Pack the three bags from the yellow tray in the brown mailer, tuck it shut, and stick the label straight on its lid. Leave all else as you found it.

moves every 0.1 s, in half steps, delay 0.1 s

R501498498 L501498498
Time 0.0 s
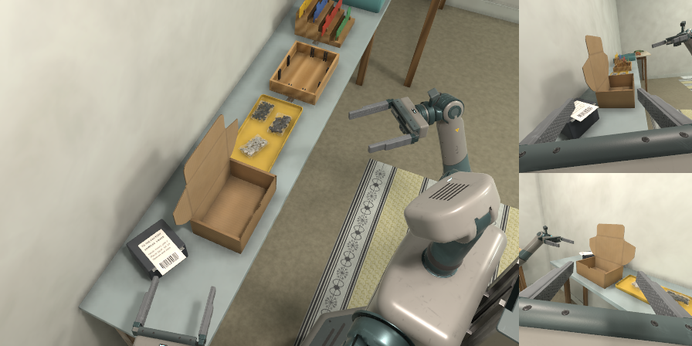C555 R571758465404507474475510596128e661824443 L457772360518510598598503481128e496820257

R501494498 L501494498
R501484498e500486500 L501484498e500486500
R501470498e500470500 L501470498e500470500
R503452500e500454500 L501452498e500454500
R503440500e501444506 L503438500e496444499
R503432500e500438510 L503432500e493440500
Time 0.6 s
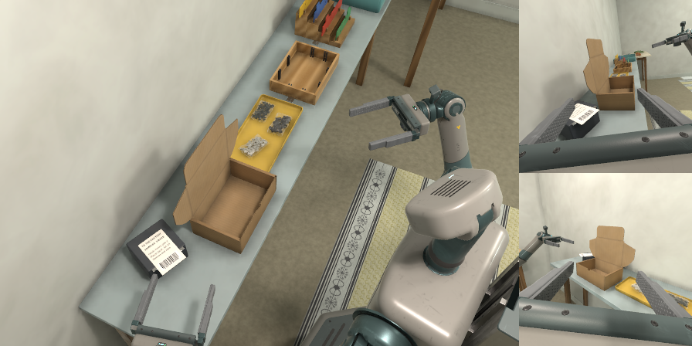C555 R571754465404507474475510596128e662820444 L457768360518510598598503481128e496816257

R501436498e500440507 L503436500e494442501
R501440498e500444503 L501442498e497444500
R501444498e500446500 L501444498e500446500
R501444498e498446499 L501444498e500446500
R501444498e500444500 L501442498e499444502
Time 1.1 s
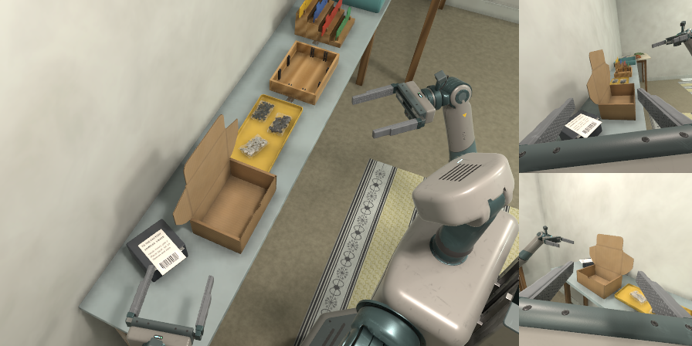C555 R571741465404507474475510596128e662808445 L457756360518510598598503481128e495804256

R501444498e498446499 L501444498e502446501
R501444498e500444500 L501442498e500444500
R503444500e498446499 L501444498e500444500
R503444500e498446499 L501444498e500444500
R503450500e497450493 L501450498e506448502
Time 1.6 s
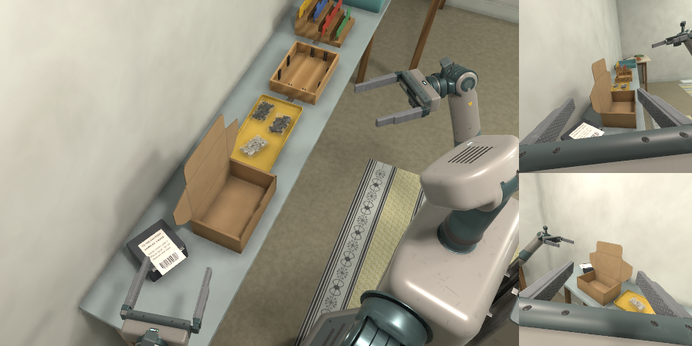C555 R571730465404507474475510596128e662797445 L457744360518510598598503481128e495793256

R501462498e498458489 L501462498e508458503
hold
hold
hold
hold
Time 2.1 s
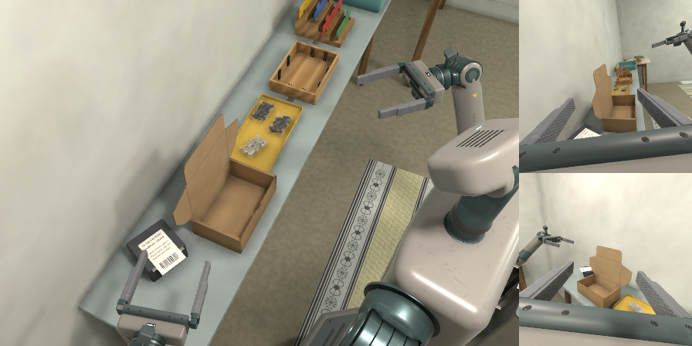C555 R571723465404507474475510596128e661789443 L457737360518510598598503481128e497785257

B499501502
B495504512
B489510527
B484514538
B485513536
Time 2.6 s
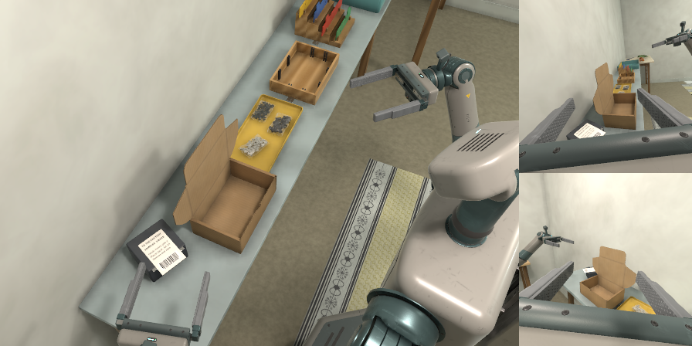C555 R567724462405507471471510595128e658789443 L456737354515511598599503485128e500785250

B491508522
hold
hold
hold
hold
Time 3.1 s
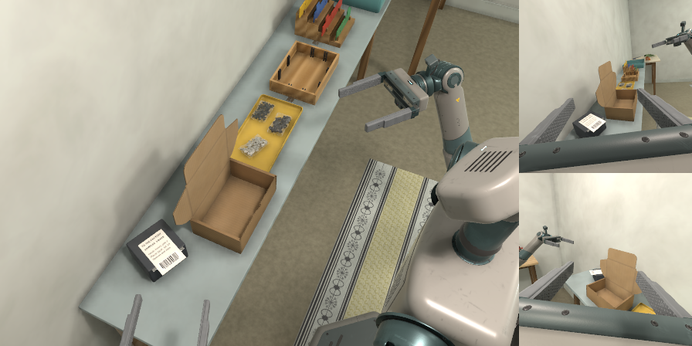C555 R560724454407507464465510593128e652789442 L457737338508510599600503492128e507785239

hold
hold
hold
hold
hold
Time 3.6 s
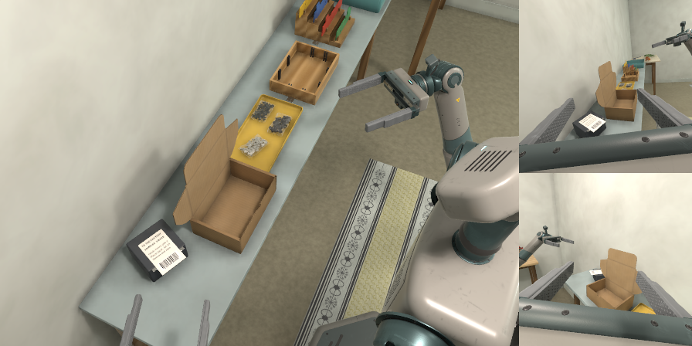C555 R560723453407507464465510593128e652789442 L457737337508510599600503492128e507785239

L503498500
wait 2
R486516509504496496500 L501498499
R470534519508494491496
R447558533512490487500
R433574542516486482494
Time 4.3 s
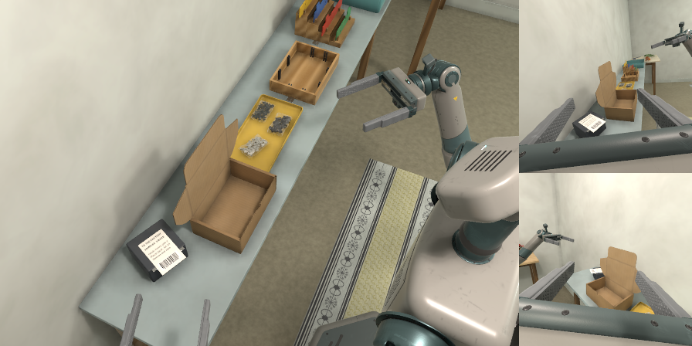C555 R558725455408510463464509593124e651789443 L457737338508510599600503492128e507785239

R424584547519484479500
R420590552520484478494
R420592552520484478500
R420592554520484478493
R420592554520484478500
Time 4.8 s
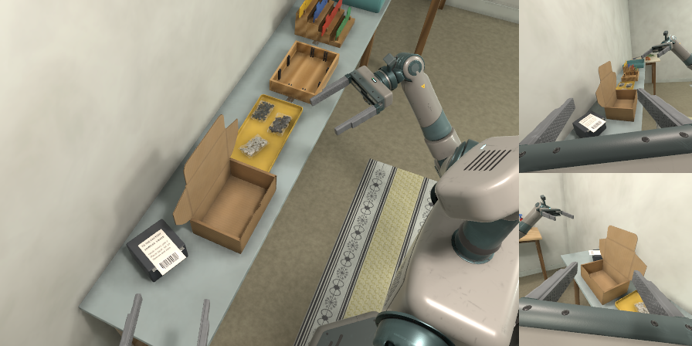C555 R543742464415526455454504589112e645784454 L457737338508510599600503492128e507785239

R418592556521484476494e437464562
R418592556521484476500
R418592556521484476494
R420590557520484478500
R421590556520484478493
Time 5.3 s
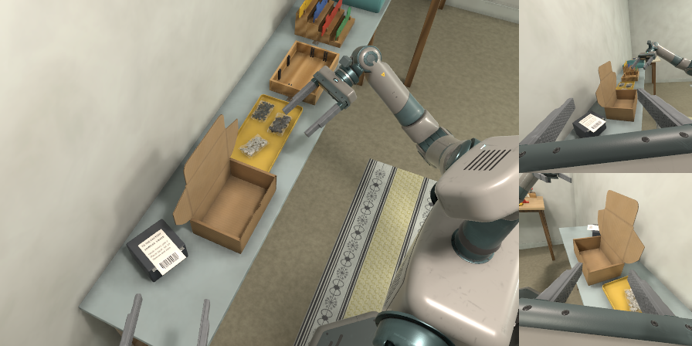C555 R527759475425544450445501583093e632776467 L457737338508510599600503492128e507785239

R420590557521486476500e400464540
R421590556521486476494
R421588556521486479500
R425582554520484480491
R438568546517488483500
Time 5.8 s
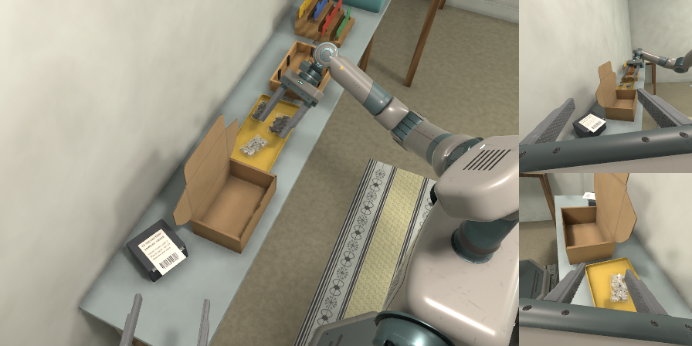C555 R509780488442563449434500575080e612769475 L457737338508510599600503492128e508785238

R451552534515490486500
R471530520511496491500
R486514509
hold
hold
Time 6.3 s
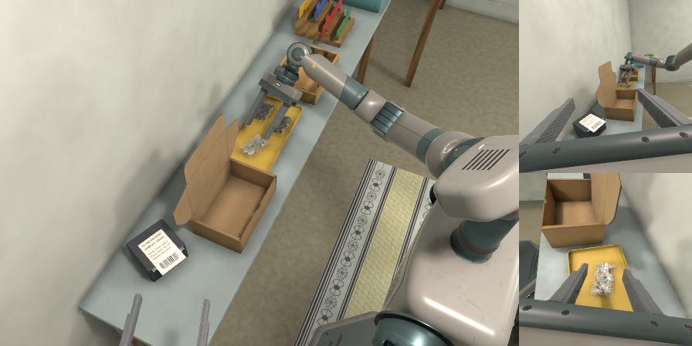C555 R500791494451572451429500570071e598763478 L457737338508510599600503492128e508785238

R500498500500500500500
hold
hold
hold
R497520495500502500500
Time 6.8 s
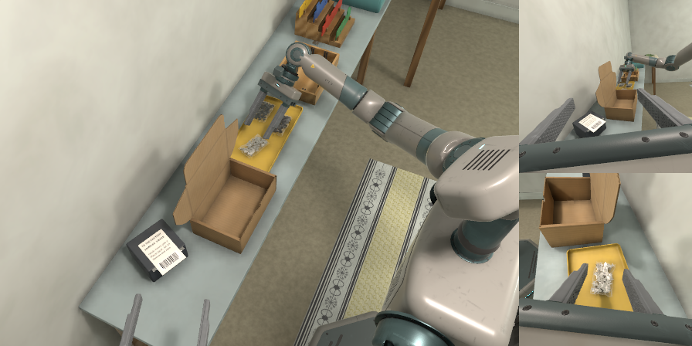C555 R499791495452572451429500570071e598763478 L457737338508510599600503492128e508785238

R494544489500504500500
R491562486e497530476
R491564486501504501500e494532476
R491556489
R492548491
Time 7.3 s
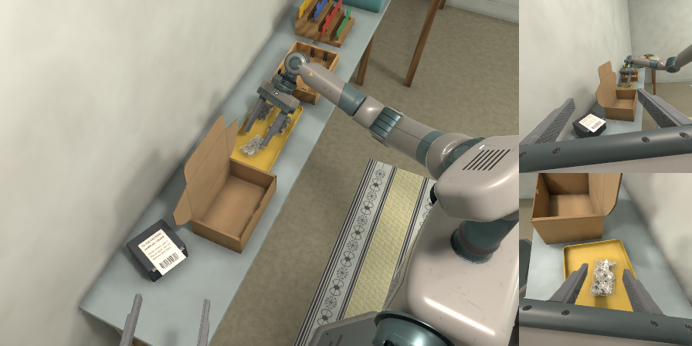C555 R498799493451572452430500572071e598767475 L457737338508510599600503492128e508785238

R497530495
R498514496
hold
hold
R501498499500500500460
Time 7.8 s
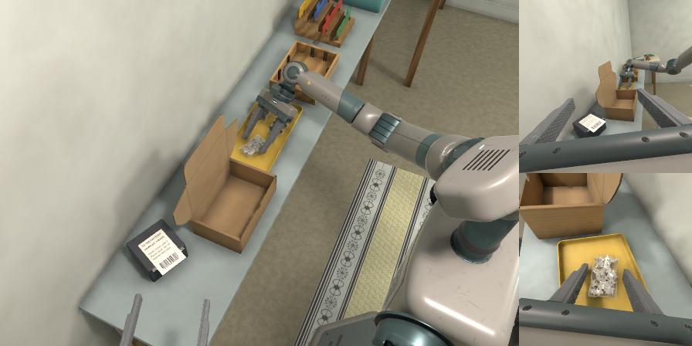C555 R497806492450572453431499572071e598769473 L457737338508510599600503492128e508785238

R501498499500500500460
R501498499500500500460
R501498499500500500490
R501498499500500500490
R501498499500500500490
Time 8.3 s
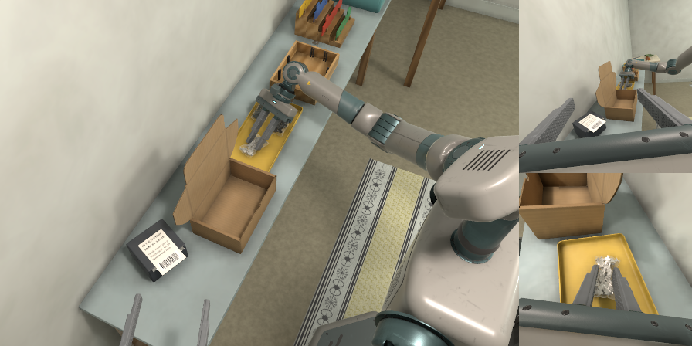C555 R497806492450572453431500572029e598769473 L457737338508510599600503492128e508785238

R501498499500500500490
hold
hold
hold
hold
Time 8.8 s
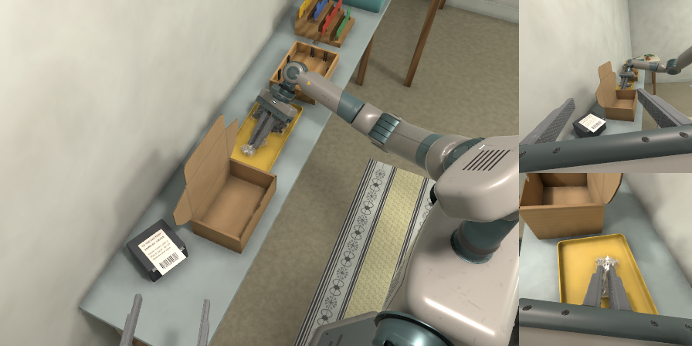C555 R497806492450572452431500572012e597769473 L457737338508510599600503492128e508785238

hold
R504496498500500500503
hold
R504496498500500500497
R501498499
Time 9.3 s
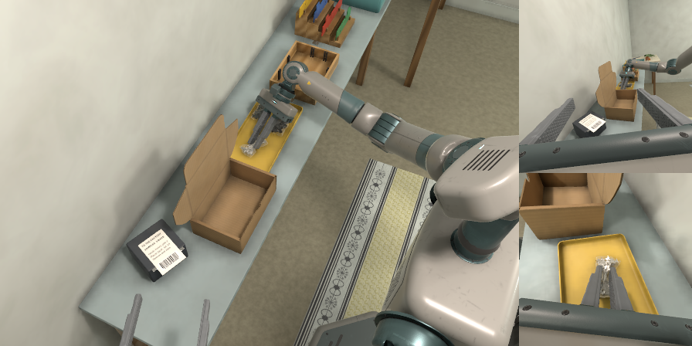C555 R497806492450572452431500572015e598769473 L457737338508510599600503492128e508785238

hold
hold
hold
hold
R501496499500500500497
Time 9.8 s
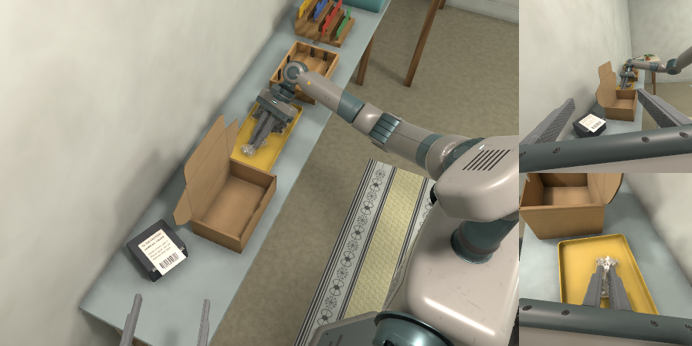C555 R497806492450572452431500572012e598769473 L457737338508510599600503492128e508785238

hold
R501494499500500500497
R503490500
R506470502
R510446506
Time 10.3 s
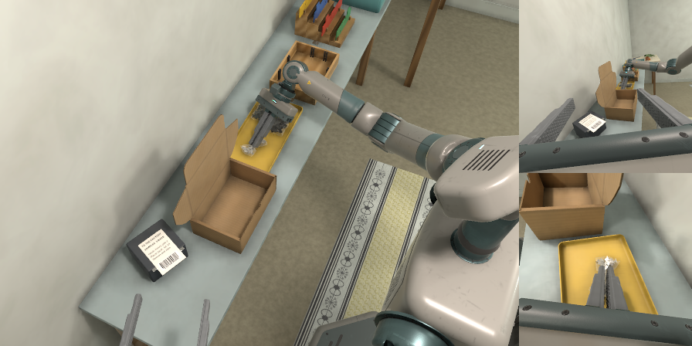C555 R497805492450572452431500572005e598769473 L457737338508510599600503492128e508785238

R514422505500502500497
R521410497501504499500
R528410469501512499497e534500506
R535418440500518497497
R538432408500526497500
